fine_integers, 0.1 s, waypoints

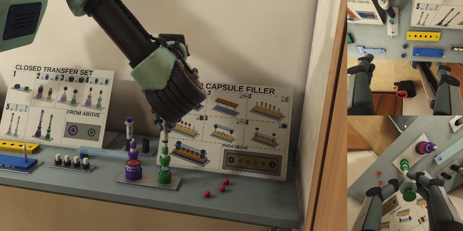R 367 -362 188, 2 4 -100, 61 79 5, 4, tips 0 -10 144, 12 11 146, -12 10 145. L 411 362 316, 0 0 -100, 0 -100 0, 126, tips 0 75 145, 12 -74 147, -12 -74 147. Base. Camera -669 -622 604, 92 21 -34, 23 -97 2
36731,-36197,18804,10087,29631,703,370,0,-1027,14438,1151,1096,14575,-1151,1010,14535,41053,36219,31561,31413,2,-17,12610,0,7515,14544,1151,-7409,14653,-1152,-7409,14653,0,0,0

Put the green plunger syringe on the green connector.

36508,-36065,18412,19530,24282,555,0,0,787,13534,1151,-565,13811,-1151,-438,13882,41123,36190,31555,31418,2,-5,12610,0,7516,14544,1152,-7410,14652,-1151,-7410,14652,-31,83,2
